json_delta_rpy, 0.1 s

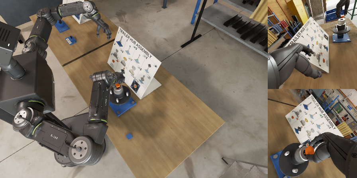R 472 -69 216, 0 0 -100, 71 70 0, 24, tips 13 20 105, 20 56 105, 6 57 105, -8 34 48, -18 34 43. L 471 337 221, -20 -28 -94, -82 57 0, 62, tips 12 -2 104, 20 -77 106, 6 -77 106, -8 -34 55, -18 -33 50. Base. Camera 444 -573 936, 13 52 -84, 96 -29 -3

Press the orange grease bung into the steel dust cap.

{"right": {"position": {"x": 0.1, "y": 0.2, "z": -3.7}, "grip": 0.12}}
